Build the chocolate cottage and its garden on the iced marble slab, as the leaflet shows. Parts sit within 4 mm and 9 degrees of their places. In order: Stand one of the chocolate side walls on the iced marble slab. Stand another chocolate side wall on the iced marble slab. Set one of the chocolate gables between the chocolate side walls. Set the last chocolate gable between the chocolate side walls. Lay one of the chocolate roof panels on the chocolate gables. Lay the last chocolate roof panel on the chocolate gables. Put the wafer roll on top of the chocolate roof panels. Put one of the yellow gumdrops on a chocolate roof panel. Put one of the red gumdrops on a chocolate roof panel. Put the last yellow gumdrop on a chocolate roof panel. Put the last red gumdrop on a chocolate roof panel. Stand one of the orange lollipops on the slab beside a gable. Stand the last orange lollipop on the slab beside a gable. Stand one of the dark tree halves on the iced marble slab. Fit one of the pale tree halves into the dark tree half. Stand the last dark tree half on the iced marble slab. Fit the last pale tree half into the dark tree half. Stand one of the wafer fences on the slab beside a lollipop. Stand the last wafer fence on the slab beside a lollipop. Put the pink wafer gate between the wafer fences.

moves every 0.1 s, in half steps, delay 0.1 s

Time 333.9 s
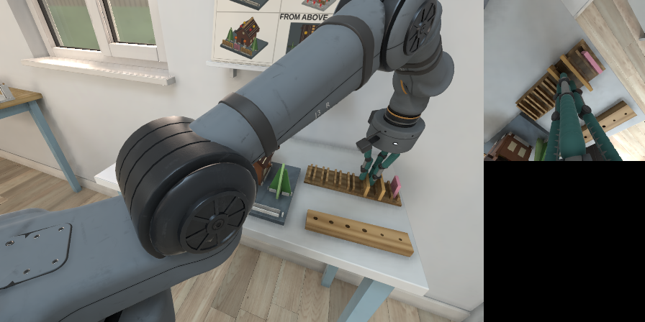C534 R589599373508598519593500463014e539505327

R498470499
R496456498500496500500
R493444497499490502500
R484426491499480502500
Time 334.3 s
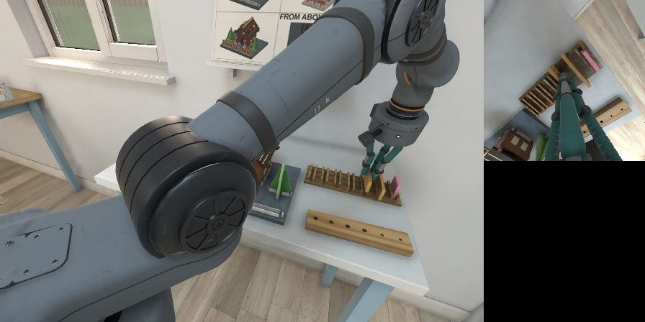C534 R589593373508598519593500464014e538502326

R471416486500472500500
R450418479500468500500
R432428476499468502500
R418444472498466504500
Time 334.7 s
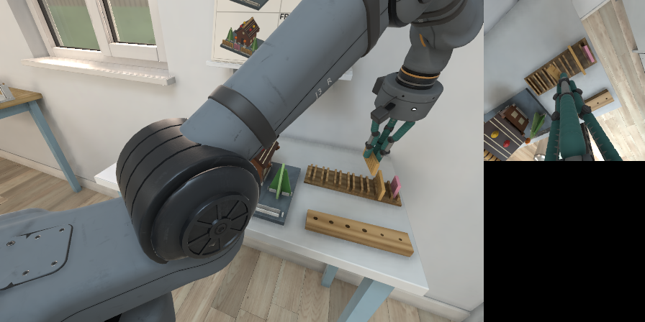C534 R583576370505598521598499482014e532491321

R407460468498466504500e449444457
R404478466498466504500e447450456
R400490464498466504500e447456460
R398500468497466503500e448462463
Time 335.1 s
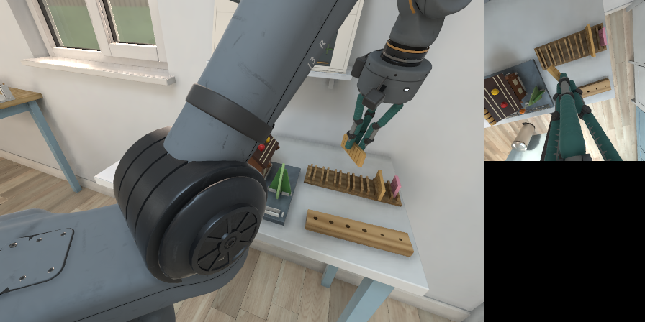C534 R561566363498598521599499511014e517475309

R398508468497466501500
R398512468499466502500
R397512472498468504500
R397512476498468504500
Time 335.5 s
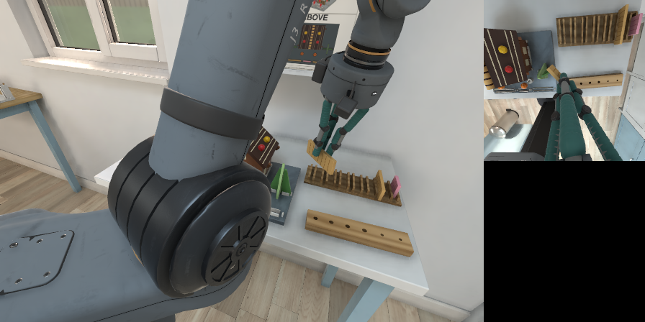C534 R539568356494598520594499535014e506469302

R397514483499466502500
R395514486497466501500
R395514493497466501500
R395516502498466504500
